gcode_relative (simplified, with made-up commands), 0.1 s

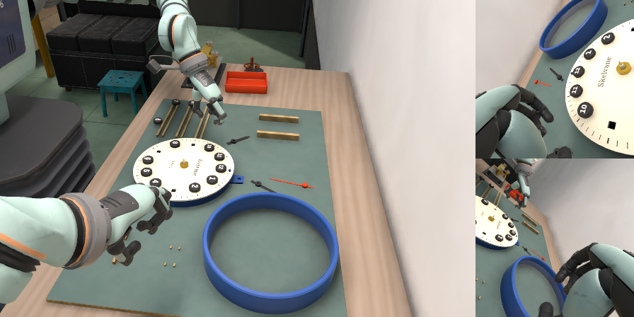R 490 -309 173, 15 27 -95, 45 84 31, 17, tips 14 18 90, 14 60 92, 5 37 62. L 480 116 77, 1 0 -100, -83 56 -1, 22, tips 14 -15 91, 13 -63 92, 6 -37 63. Base. Camera 622 -597 520, -8 79 -60, 99 12 3

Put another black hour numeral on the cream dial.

T2 G91 G1 X-9.8 Y22.6 Z-0.2 A0.0 B-0.1 C-2.0 S22.3
